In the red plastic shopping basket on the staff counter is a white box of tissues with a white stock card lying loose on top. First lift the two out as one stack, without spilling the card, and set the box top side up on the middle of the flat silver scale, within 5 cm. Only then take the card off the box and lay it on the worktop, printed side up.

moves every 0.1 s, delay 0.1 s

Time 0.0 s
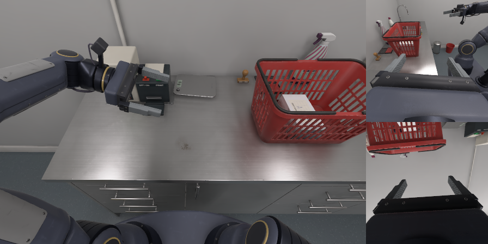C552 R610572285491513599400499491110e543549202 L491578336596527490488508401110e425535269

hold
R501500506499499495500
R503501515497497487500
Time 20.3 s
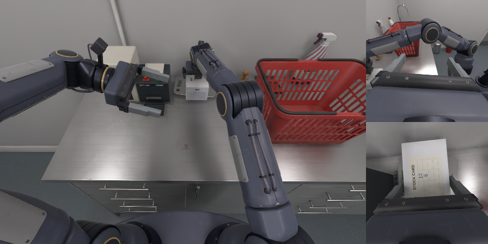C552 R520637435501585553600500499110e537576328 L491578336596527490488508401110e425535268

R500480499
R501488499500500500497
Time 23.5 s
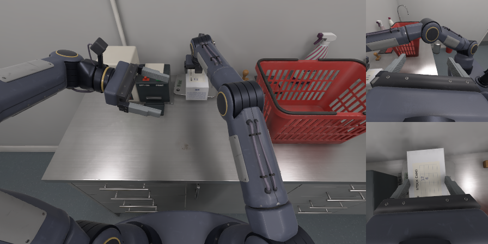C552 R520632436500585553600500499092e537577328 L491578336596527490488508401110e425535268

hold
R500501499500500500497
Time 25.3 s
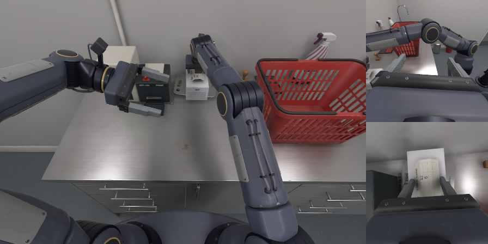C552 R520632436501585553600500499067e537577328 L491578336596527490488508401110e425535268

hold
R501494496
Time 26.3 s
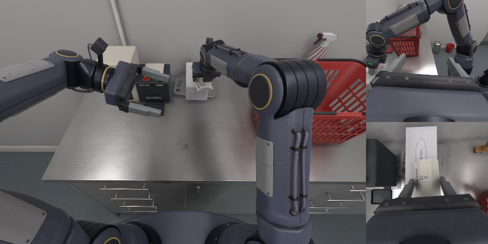C552 R526625407496584553600500508067e547547305 L491578336596527490488508401110e425535268

R511502449499495500500
R511506451499495500500
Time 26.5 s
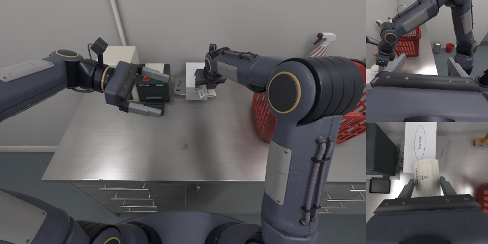C552 R528625396494585553599500512067e551541297 L491578336596527490488508401110e425535268

R510513454500495500500
R508526462
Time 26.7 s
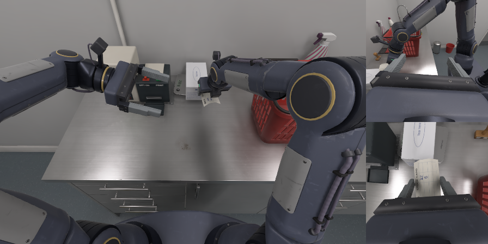C552 R530628387492584553599500516067e554538291 L491578336596527490488508401110e425535269

R506538473499499500500
R503546485
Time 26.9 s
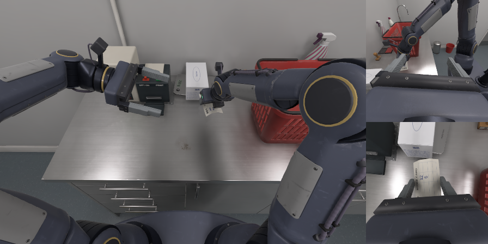C552 R531636381491585553599500517067e554538291 L491578336596527490488508401110e425535269

R502546493
R501540496
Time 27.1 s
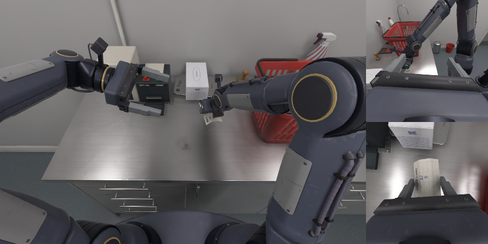C552 R531646379491585552599500517067e551540296 L491578336596527490488508401110e425535269

R501529497
R501519498
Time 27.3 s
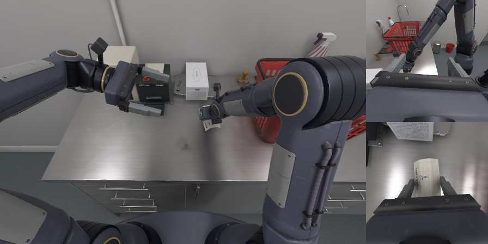C552 R531653379491585552599500517067e548543299 L491578336596527490488508401110e425535268

R501511498
R500506499
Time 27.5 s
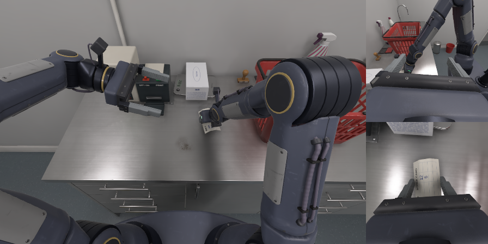C552 R532656379491585552599500517067e547544301 L491578336596527490488508401110e425535268

R500503499500500500527
hold
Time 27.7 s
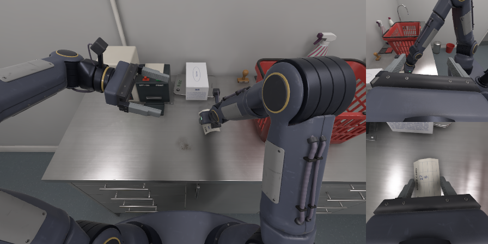C552 R531657379491585552599500517067e547544302 L491578336596527490488508401110e425535268

hold
hold
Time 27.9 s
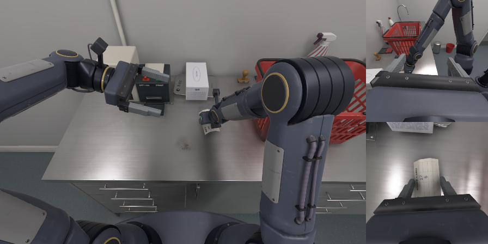C552 R532657379491585552599500516068e547544302 L491578336596527490488508401110e425535268

hold
hold
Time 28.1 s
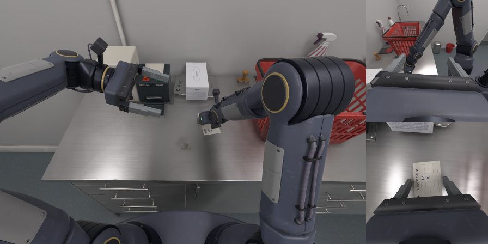C552 R532657379491585552599500517094e547544302 L491578336596527490488508401110e425535268

hold
hold
R501490498
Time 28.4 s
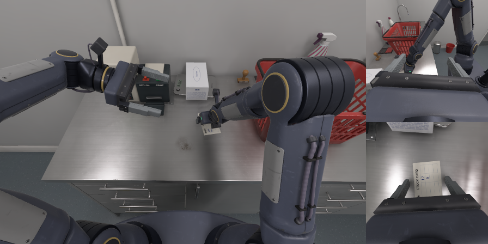C552 R532657379491585552599500517094e547544302 L491578336596527490488508401110e425535268

R501479496
R501467492
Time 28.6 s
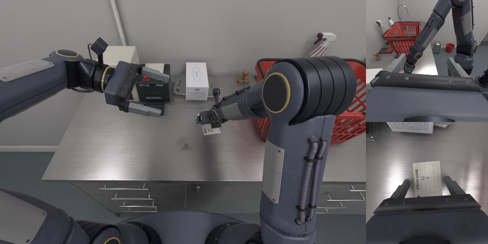C552 R532654378491585552599500516094e548542299 L491578336596527490488508401110e425535268

R502458489
R503454486
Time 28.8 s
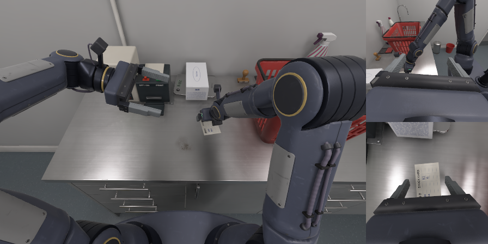C552 R532646376491585552599500516094e552538292 L491578336596527490488508401110e425535268

R503458484
R503466486
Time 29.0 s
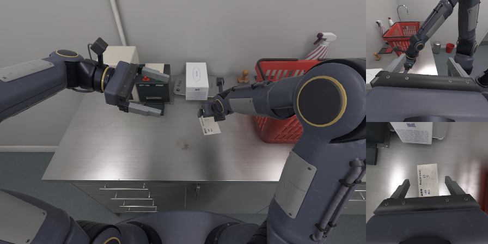C552 R532637374491585552599500517094e556535284 L491578336596527490488508401110e425535269

R502476489
R501487494
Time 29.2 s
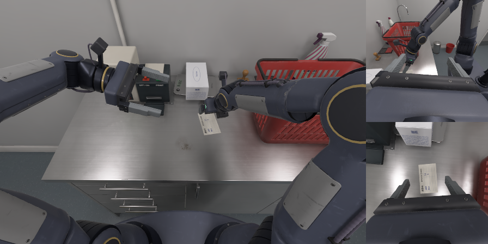C552 R533630371491585552599500517094e558534280 L491578336596527490488508401110e425535269

hold
hold
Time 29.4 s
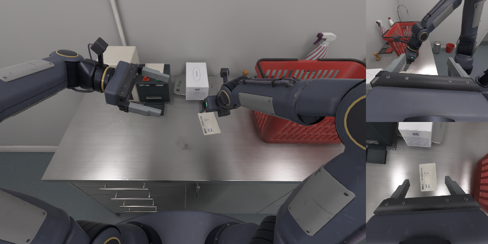C552 R533628370491585552599500517094e559533279 L491578336596527490488508401110e425535269

hold
hold
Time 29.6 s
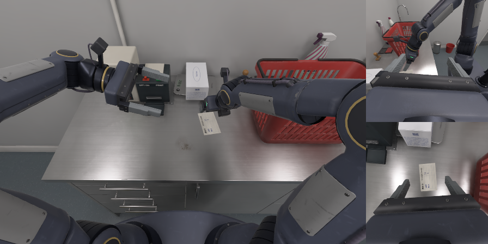C552 R533628370491585552599500517094e559534279 L491578336596527490488508401110e425535269

hold
hold
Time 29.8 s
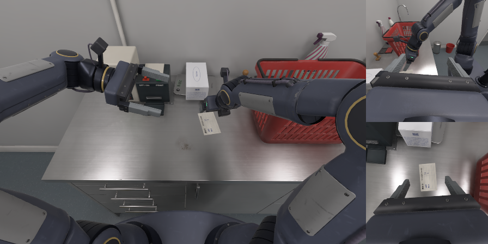C552 R533628370491585552599500516094e559534279 L491578336596527490488508401110e425535269

hold
hold
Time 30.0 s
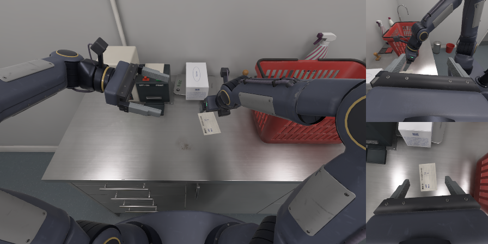C552 R533628370491585552599500516094e559534279 L491578336596527490488508401110e425535269

hold
hold
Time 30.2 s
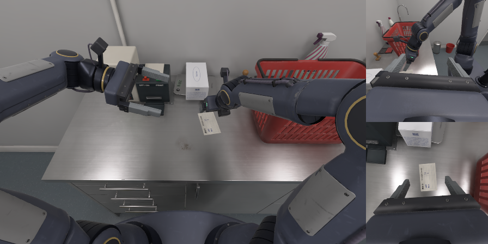C552 R533628370491585552599500516094e559534279 L491578336596527490488508401110e425535269

done
